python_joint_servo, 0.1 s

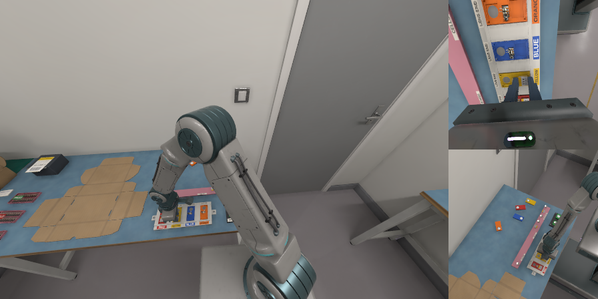R joints -39 36 18 119 -23 28 -18, 314 354 36, 0 0 -100, -100 -5 0, 20. Torso joints 537. Base. Camera 6 146 734, 73 -4 -68, -5 -100 0
arm.servo_j([-0.681, 0.631, 0.323, 2.083, -0.409, 0.484, -0.310])
arm.gripper.move(0.020)
torso.move(0.537)
base.move(0.000, 0.000, 0.000)

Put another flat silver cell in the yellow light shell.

arm.servo_j([-0.684, 0.637, 0.320, 2.082, -0.412, 0.479, -0.308])
arm.gripper.move(0.018)
